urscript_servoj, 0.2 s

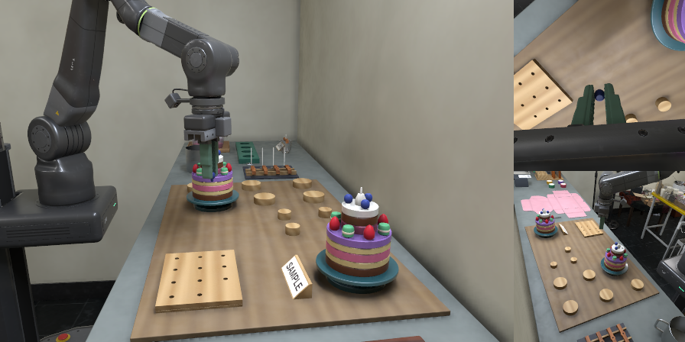R joints 34 34 79 0 66 -2, 451 -339 149, 0 0 -100, 52 85 0, 12. Torso joints 449. Base. Camera 423 -1140 357, 15 96 -25, 99 -16 0
servoj([0.5867, 0.5988, 1.3836, -0.0028, 1.1528, -0.0350])
rq_move(226)
set_torso([0.449])
set_base([0.000, 0.000, 0.0000])

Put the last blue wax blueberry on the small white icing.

servoj([0.5063, 0.5151, 1.4581, 0.0015, 1.1664, 0.0437])
rq_move(236)
